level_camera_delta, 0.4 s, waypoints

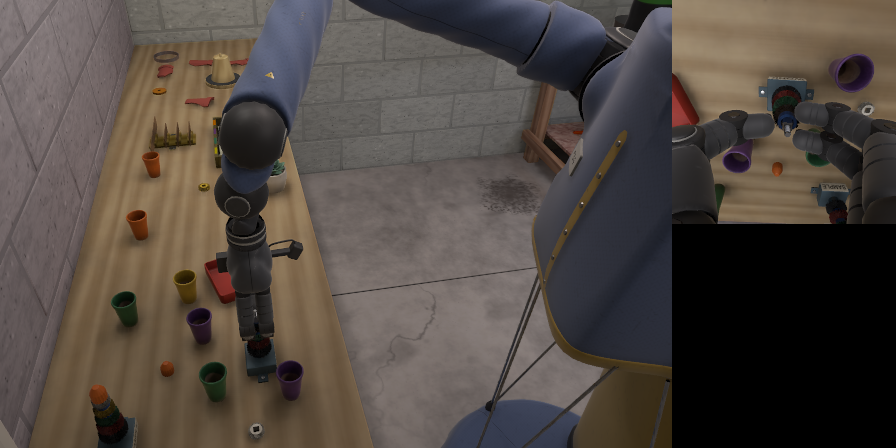R -132 701 650, 0 100 1, 19 1 -98, 18, tips 0 -21 159, 15 19 160, -15 20 160. Camera 1556, 0 60 80, 100 -1 0

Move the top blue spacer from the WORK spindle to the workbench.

R500500500500500500489t500506500i500494500m500493500
